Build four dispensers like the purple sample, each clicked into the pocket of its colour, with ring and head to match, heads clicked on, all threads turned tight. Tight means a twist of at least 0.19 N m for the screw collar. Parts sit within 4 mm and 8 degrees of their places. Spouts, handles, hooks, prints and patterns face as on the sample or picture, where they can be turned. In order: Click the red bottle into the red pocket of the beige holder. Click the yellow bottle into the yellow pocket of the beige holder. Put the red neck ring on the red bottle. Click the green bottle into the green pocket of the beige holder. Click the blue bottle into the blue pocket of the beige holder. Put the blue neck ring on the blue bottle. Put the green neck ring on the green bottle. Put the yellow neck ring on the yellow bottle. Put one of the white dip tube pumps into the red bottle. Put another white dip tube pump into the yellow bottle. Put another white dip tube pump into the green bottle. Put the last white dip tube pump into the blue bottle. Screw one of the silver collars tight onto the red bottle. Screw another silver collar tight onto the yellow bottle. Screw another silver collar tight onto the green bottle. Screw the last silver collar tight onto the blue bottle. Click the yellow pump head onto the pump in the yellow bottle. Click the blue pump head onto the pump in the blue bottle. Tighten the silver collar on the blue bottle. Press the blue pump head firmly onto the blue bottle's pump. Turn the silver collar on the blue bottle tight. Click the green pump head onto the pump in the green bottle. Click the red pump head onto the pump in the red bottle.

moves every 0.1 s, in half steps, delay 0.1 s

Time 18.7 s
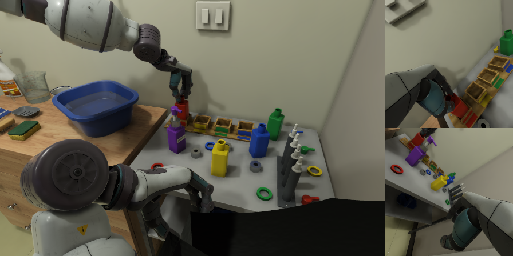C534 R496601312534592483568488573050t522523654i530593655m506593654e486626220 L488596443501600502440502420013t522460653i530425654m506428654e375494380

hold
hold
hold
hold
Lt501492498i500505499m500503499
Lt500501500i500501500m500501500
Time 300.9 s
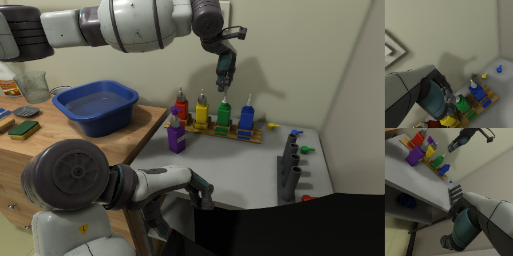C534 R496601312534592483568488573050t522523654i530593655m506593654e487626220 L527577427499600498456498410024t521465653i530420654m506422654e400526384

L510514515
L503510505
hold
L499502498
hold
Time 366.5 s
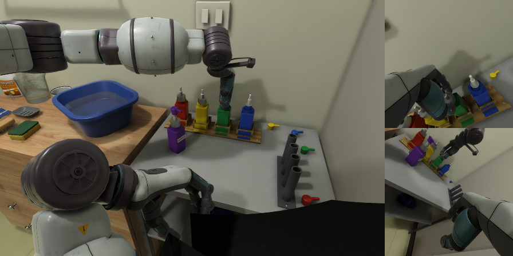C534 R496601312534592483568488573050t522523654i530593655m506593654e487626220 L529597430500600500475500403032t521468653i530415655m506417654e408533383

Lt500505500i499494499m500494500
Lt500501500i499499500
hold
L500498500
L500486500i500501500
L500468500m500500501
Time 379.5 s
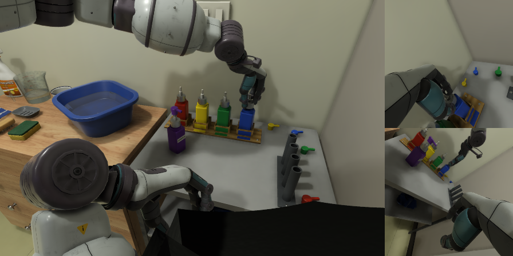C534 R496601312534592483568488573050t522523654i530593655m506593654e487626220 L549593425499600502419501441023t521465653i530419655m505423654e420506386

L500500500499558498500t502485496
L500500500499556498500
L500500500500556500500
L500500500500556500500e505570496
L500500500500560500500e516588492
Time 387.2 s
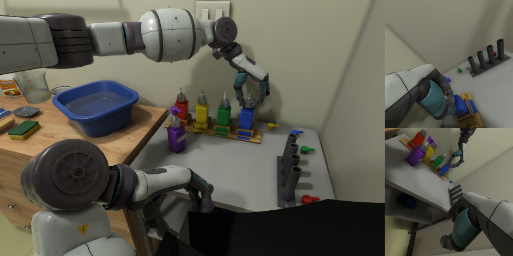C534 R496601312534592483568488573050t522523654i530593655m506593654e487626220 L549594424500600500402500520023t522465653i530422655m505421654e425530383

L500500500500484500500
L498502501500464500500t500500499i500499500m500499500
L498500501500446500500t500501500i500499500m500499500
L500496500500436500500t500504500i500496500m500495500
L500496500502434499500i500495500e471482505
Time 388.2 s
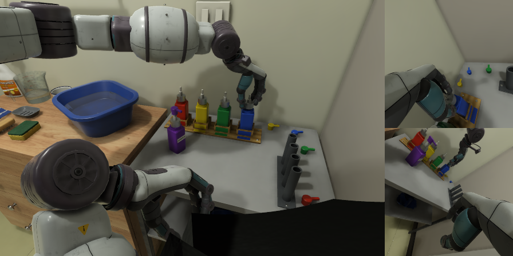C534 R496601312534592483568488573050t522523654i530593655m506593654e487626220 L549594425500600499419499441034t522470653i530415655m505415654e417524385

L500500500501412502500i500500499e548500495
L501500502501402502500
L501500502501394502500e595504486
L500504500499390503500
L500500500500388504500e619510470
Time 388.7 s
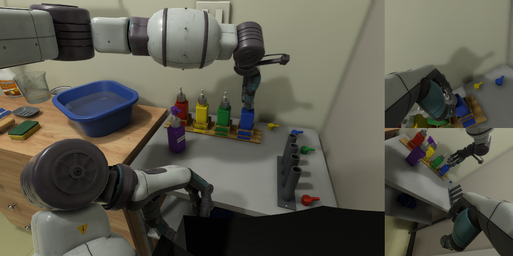C534 R495601312534592483568488573050t522523654i530593655m506593654e487626220 L549594425502600498487499401034t522469653i530415654m505415654e430526383

L500502500500386504500
L498500501500386504500
L497502499498388505500e628514444
L498502496498398505500
L498502496498412505500e609488441
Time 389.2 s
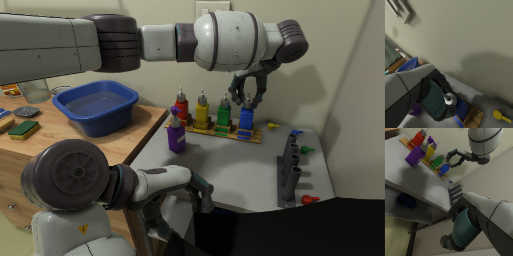C534 R496601312535592483568488573050t522523654i530593655m506593654e487626220 L548594426503600500576498436034t522470653i530415654m505415654e459530373

L497504495499442503500
L498500496499474503500e537484480
hold
Lt500499500
hold
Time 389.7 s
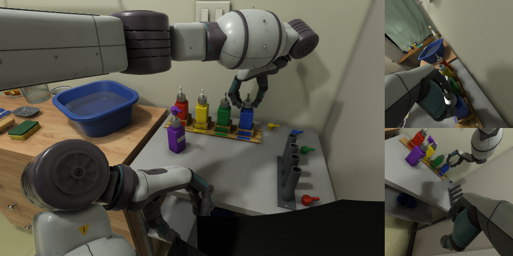C534 R496601312534592483568488573050t522523654i530593655m506593654e487626220 L548594426501600500597499475034t522470653i530415654m505415654e475528365

L500500500500500500500
L501500502i500501500m501502500
L500500504i500504500m501505500
L501500506500502500500e502490499
L502500504500508500500i500504500m500505500e494486505
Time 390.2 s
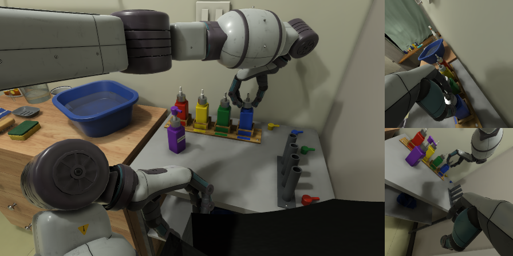C534 R496601312534592483568488573050t522523654i530593655m506593654e487626220 L548594426501600500597499474031t521470653i530418654m506419654e475527365

L501500502500524500500i500504500m500505500e474486519
L502500499500554500500i500504500m500505500
L500498500502582499500i500499500m500505500
L499498498501600497500m500505500e387478560
L499498498499610498500t500494499i500503500m500500499
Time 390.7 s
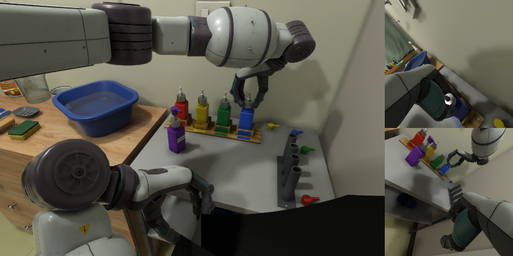C534 R496601312534592483568488573050t522523654i530593655m506593654e487626220 L549594426500600500570500428027t522470654i530419654m506425655e459523375

L501498497499612498500t500487497i500508498m500501498
L503500496499612498500t501481496i500512497m500502498
L503500496499612498500m500504499
L501498497498612496500i499512497e389492524
L501498497498606496500
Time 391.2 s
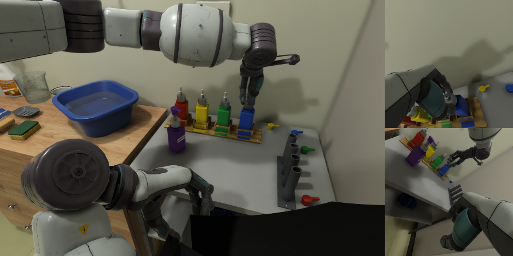C534 R496601312534592483568488573050t522523654i530593655m506593654e487626220 L549594425498600499477499403023t521466653i530420655m506426654e430520384

L502498499498600496500e421494511
L502498499498588496500
L501498497498576496500
L501498497498570496500e474504501
L501498497498566496500
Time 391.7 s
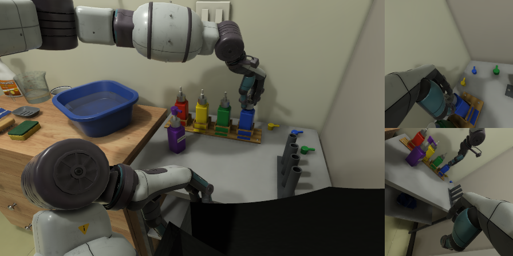C534 R496601312534592483568488573050t522523654i530593655m506593654e487626220 L549594425499600500416499445023t521466653i530419655m506426654e417519386

L501498497497564499500
L501498497497564499500
L502498495497564499500i500514496
L500498496498566501500
L500498496498568501500
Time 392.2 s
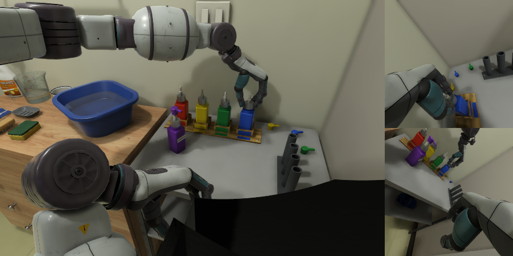C534 R496601312534592483568488573050t522523654i530593655m506593654e487626220 L549594425500600500400500493023t520465653i530419655m506425654e419525385

L502498495498548501500e540516492
L500498496498522501500
hold
hold
L499498498500500500500t505485496
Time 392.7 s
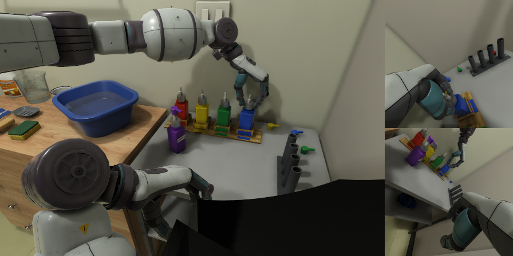C534 R496601312534592483568488573050t522523654i530593655m506593654e487626220 L550594425500600500402500521023t519466653i530420655m506425654e426529383

hold
hold
hold
L499498498500500500500
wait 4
Lt503491498i499507498m500502499
L500498496499496503500t500499500i500501500m500501500
L500498496497490504500t500501500i500499500m500499500
L498498496498482501500
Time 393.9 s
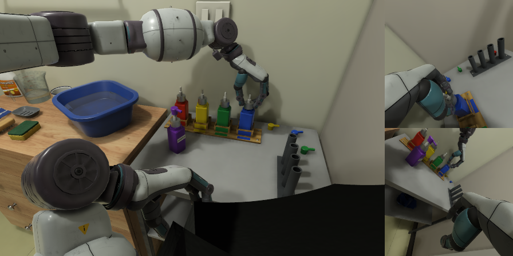C534 R496601312534592483568488573050t522523654i530593655m506593654e487626220 L550594425499600500402499519025t519468653i530419655m505425654e425529383

L498498496498464501500t501500500i500499500m500499500
L499498498500446500500t501500500i500499500m500499500
L500498500500436500500t501504500i500495500m500496500e465456510
L498500501499434498500i500496499m501491499e470464507
L500498500499436498500t501503500m501491499
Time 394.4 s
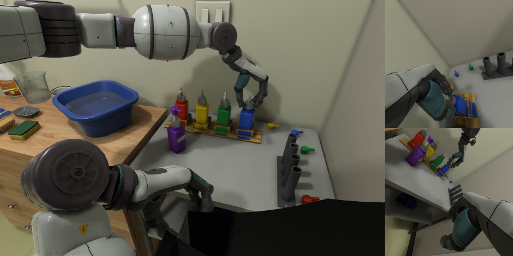C534 R496601312534592483568488573050t522523654i530593655m506593654e487626220 L549594424499600499403499474033t520471653i530415655m505419655e418522385

L501498502500436500500t501499500i499500500m500495500
L501498502500434500500i500501500m500499500
L500500500502432499500t501498500i500501500m500501500
L501498502502428499500m500501500
L501496502501420502500t500499500
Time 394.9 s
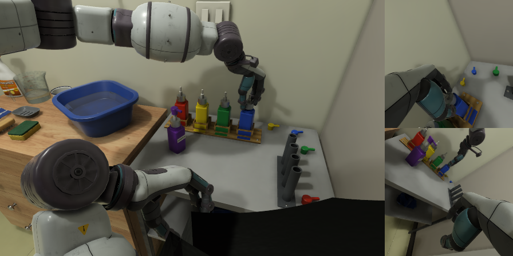C534 R496601312534592483568488573050t522523654i530593655m506593654e487626220 L549594424500600499434499425035t521470653i530415654m506414654e419519385

L501498502501408502500e565500493
L503500501501398502500
L502500504501390502500e601506481
L501500502501386502500
L500498500502386504500e622516464
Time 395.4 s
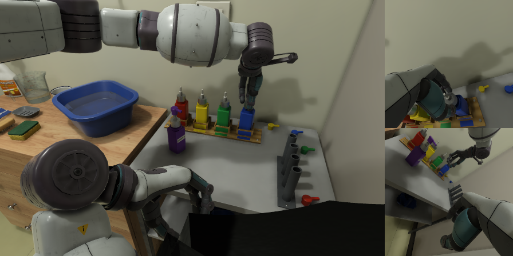C534 R496601312535592483568488573050t522523654i530593655m506593654e487626220 L549594425502600499518498402034t521470653i530415654m506414654e439521382

L497502499500386504500
L498500501500386504500e628520448
L498502501498392505500
L498502501498404505500t502497499e612508438
L497502499499426503500
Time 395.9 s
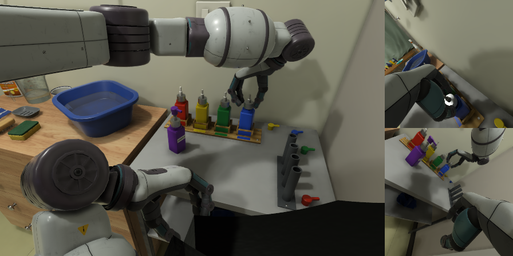C534 R496601312534592483568488573050t522523654i530593655m506593654e487626220 L548594425502600500587498451036t520471654i530415654m506415654e463526372

L497500499501460502500t502496499
Lt502496499
Lt502495499
hold
Lt501498500i500502500m500502500
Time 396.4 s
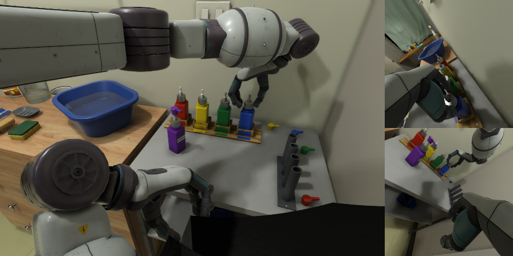C534 R496601312534592483568488573050t522523654i530593655m506593654e487626220 L548594425501600501597499474036t521472653i530415654m506415654e475526366

L501500502t500499500i500504500m500505500
L501500502500502500500i500504500
L501500502500508500500t500499500i500504500m500505500
L501500502500526500500i500504500m500505500e474490519
L501498502500558500500i500504500m500505500
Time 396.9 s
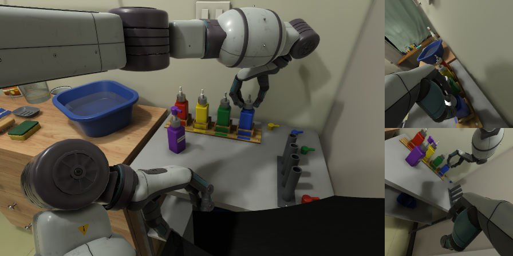C534 R496601312534592483568488573050t522523654i530593655m506593654e487626220 L549594425501600501596499470031t521472653i530420654m506420654e474526366

L500498500500586500500i500504500m500505500
L499500498500602500500i500499500m500505500e386478558
L499500498499610498500i500499500m500505500
L501498497499612498500t500496500i500501500m500499500e376472548
L501500497499612498500t501490498i500507498m500500499
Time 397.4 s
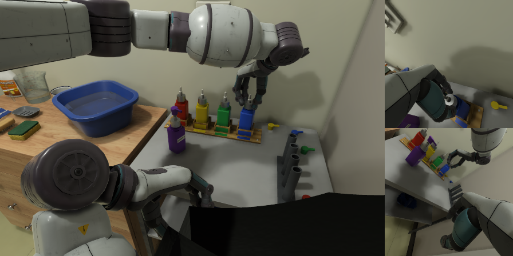C534 R496601312534592483568488573050t522523654i530593655m506593654e487626220 L549594426500600500544500410027t521472653i530421655m506428655e452521378

L501498497499614498500t501485497i500511497m500502498e384480531
L499500498498610496500t501483496i499513496m500505498
L498498496498604496500e404490517
L498498496498596496500i499514496e426480511
L498498496498586496500
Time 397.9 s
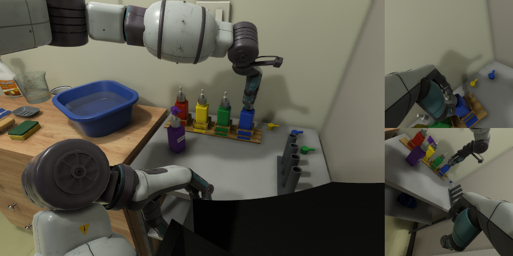C534 R496601312534592483568488573050t522523654i530593655m506593654e487626220 L549594425499600500444499417023t522467653i530420655m505427654e423516385

L498498496498574496500e461494503
L498500496496568497500
L498500496497566499500
L498500496499562498500
L496500495499560498500
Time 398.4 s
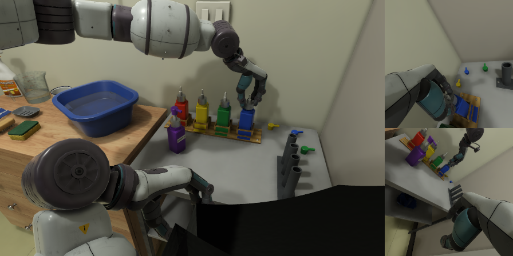C534 R496601312534592483568488573050t522523654i530593655m506593654e487626220 L549594425499600500407499464023t521466653i530420655m505426654e417517386

L496500495497562499500t501487497i499517495m501506498
L496498497498566501500i500516495e526562490
L496500497498568501500e542568487
L494500496498554501500i500517494
L494500496
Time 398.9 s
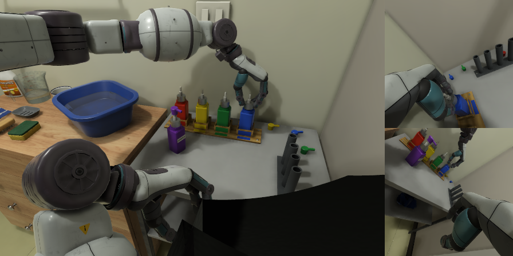C534 R496601312534592483568488573050t522523654i530593655m506593654e487626220 L550594425500600500401500514023t520466653i531420655m506426655e422528384

L494500496498508501500
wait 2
L497498499500500500500
hold
L497498499
Lt504487497i499516495
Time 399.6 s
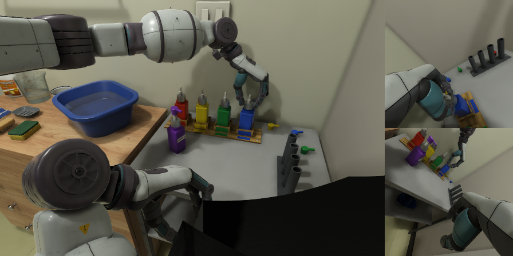C534 R496601312534592483568488573050t522523654i530593655m506593654e487626220 L550594425500600500402500521023t520467653i531421655m506426655e425531383

hold
L499500498500500500500
hold
L497498499
hold
Lt502491498i499510497m500504498
L495500498498498501500t500498500i500502500m500501500
L492500497498496501500t500501500i500499500m500499500
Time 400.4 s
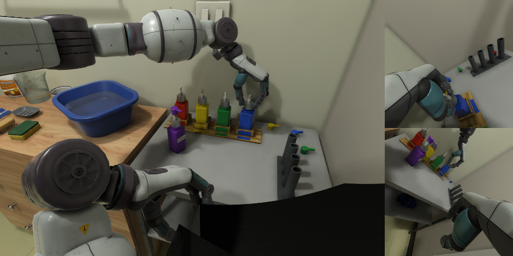C534 R496601312534592483568488573050t522523654i530593655m506593654e487626220 L550594425500600500402500521024t520468653i531420655m506426654e425531383

L492500497498490501500
L495500498498480501500t500501500m500500499
L497500499498460501500t500502500i500501499m500500499
L497500499498444501500t500504500i500498499m501498499e462470509
L497500499500436500500i500497499
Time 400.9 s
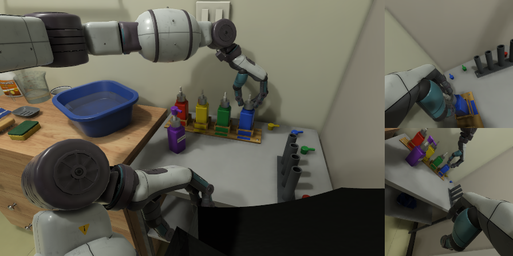C534 R496601312534592483568488573050t522523654i530593655m506593654e487626220 L549594425500600499400500501028t520469653i531418655m505422655e422530384

L497500499500434500500t500502500i500497500e472474507
L499502498500434500500t500499500m500500499
L501500502500434500500t500498500
L501498502500432500500m500502499
L500500500500428500500m500501500
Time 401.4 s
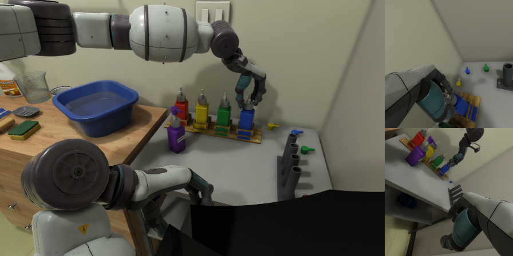C534 R496601312534592483568488573050t522523654i530593655m506593654e487626220 L548594425499600498419499441033t520470653i531414655m506420654e416523385

L502500499502424499500m500499501
L503500501502414499500e548502495
L501500502501402502500
L503500501501392502500t501500500m500499500e595506486
L502504499501388502500t501499500i499501500m500496500
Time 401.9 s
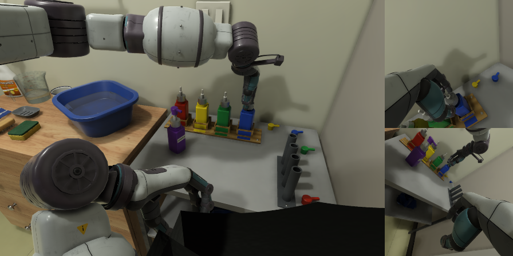C534 R495601312535592483568488573050t522523654i530593655m506593654e487626220 L548594425501600498476498403033t520470653i531414655m506419655e425523384

L502502499501386502500e619514470
L500500500500386504500
L500498500500386504500
L500504500500386504500e630518443
L500504500500396504500
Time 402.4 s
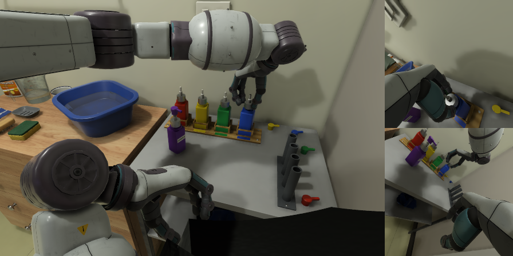C534 R496601312535592483568488573050t522523654i530593655m506593654e487626220 L548594425502600499576498435036t520471653i530415655m506415655e459529374

L498502501500410504500t502497501
L497502499500440504500t503496501e574494456
L497502499501472502500t503495500
hold
Lt503495499
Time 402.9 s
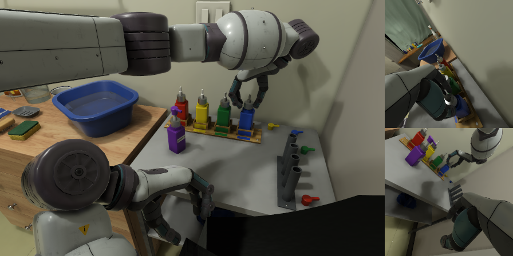C534 R496601312534592483568488573050t522523654i530593655m506593654e487626220 L548594425501600500597499475036t521471654i530415655m506415655e474529365

Lt502494499i500502500m500501500
L499500503t501495499i500505500m500505500
L502500504t500496499i500506500
L502500504500506500500i500506500m500506500e502486504
L501500502500514500500t501497500i500506500m500506500e488482512
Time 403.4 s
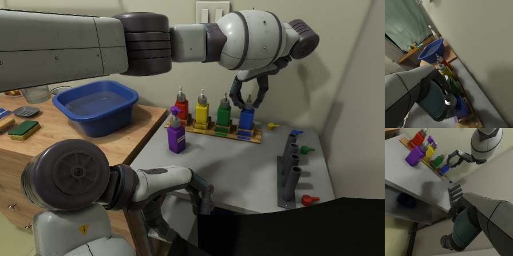C534 R496601312534592483568488573050t522523654i530593655m506593654e487626220 L549594425501600500596499473029t520470653i530421655m506420655e475528365

L501498502500538500500t501498500i500506500m500506500
L500500500500570500500i500501500m500506500
L500500500500594500500i500500499m500502499e394482557
L500500500501606497500t500491498i500506498
L501498497499612498500t501485497i500511497m500502498
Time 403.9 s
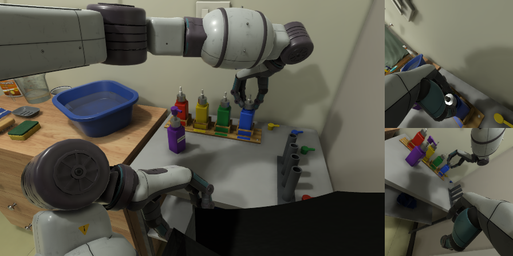C534 R496601312534592483568488573050t522523654i530593655m506593654e487626220 L549594426500600500570500428027t522471654i530422655m506426655e461525373

L501498497499612498500t501479495i499514496m500505498
L499498498499612498500t500481496i499514496
L498498496499614498500e380488528
L498498496498610496500
L496498497498604496500i499516495e409492514
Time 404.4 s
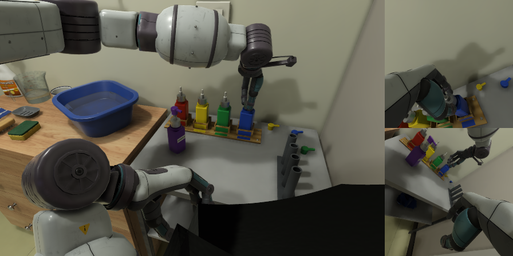C534 R496601312534592483568488573050t522523654i530593655m506593654e487626220 L549595425498600500477499403023t523467654i530422656m506426655e433521383

L496498497498594496500
L496498497498582496500i499515495
L495498498498572496500e466500503
L495498498497568499500t499484495m501506497
L495498498497566499500
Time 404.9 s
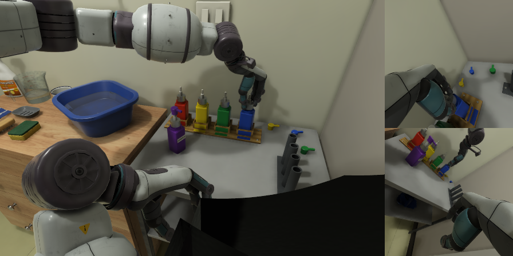C534 R496601312534592483568488573050t522523654i530593655m506593654e487626220 L550595425499600500416500445023t523466653i530421656m506425655e418520385

L496498500497564499500t498485496m501507497
L495498498497562499500
L495498498498564501500
L496498500498568501500
L496498500500560500500e545522492
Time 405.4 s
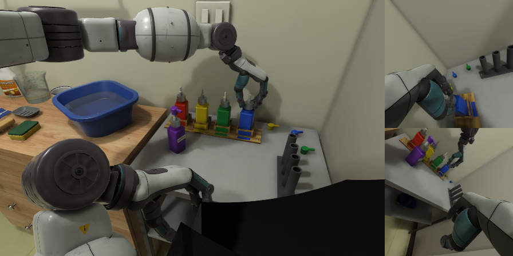C534 R496601312534592483568488573050t522523654i530593655m506593654e487626220 L550595424499600500400499506023t521466653i530421656m506424655e422529384

L496498500500534500500i500517495m500508497
L496498500498512501500
hold
hold
L498498501500500500500
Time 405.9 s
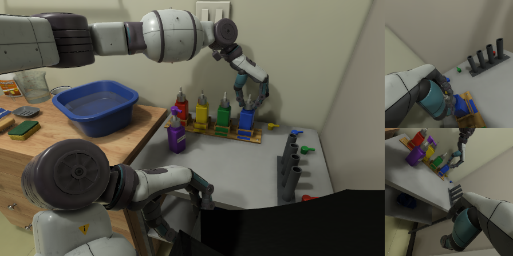C534 R496601312534592483568488573050t522523654i530593655m506593654e487626220 L550595424500600500402500522023t520467653i531422655m505424655e426530383

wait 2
Lt502484496
Lt501489498i499511497m501506498
L496498500t500497499i500503499m500502499
L494498501499496503500t500501500i500499500m500499500
L494498501499490503500
L496498502500482500500t500501500m500500499
L496500502500462500500t500502500i500500499m500500499
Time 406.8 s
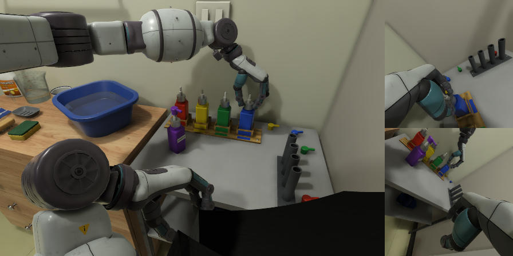C534 R496601312534592483568488573050t522523654i530593655m506593654e487626220 L549595424499600500402499517027t520468653i531420656m505421655e425529383

L496500502500444500500t500504500i500498499m500498499e460468510
L498498501500436500500t501505500i499494499m500494499
L498498501500436500500t501502500i499494499m501494499e472470507
L500498500499436498500t501499500i498496499m501495499
L501500502499436498500t501497500i499499499m500499500
